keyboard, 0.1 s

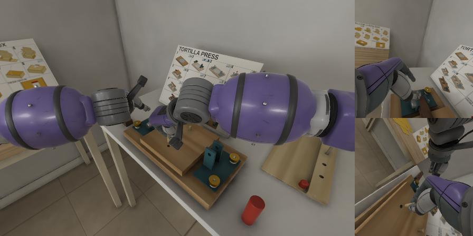R -30 339 374, 16 93 32, -84 -4 53, 0, tips 15 37 124, 16 56 126, 7 45 63, -10 43 56. L -120 293 475, 43 70 57, 72 12 -69, 17, tips 15 -24 124, 15 -69 126, 6 -44 74, -10 -40 66. Base. Camera 445, 0 59 81, 100 0 0

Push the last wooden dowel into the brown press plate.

L> x1
